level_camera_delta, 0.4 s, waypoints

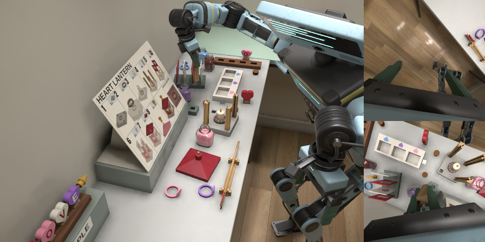R 40 662 1243, 28 96 8, 30 0 -96, 18. L 282 621 494, 0 100 0, -22 0 97, 110. Base. Camera 889, -2 61 79, 100 3 0

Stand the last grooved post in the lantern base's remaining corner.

R517505493499446500482 L500500500 B500500500
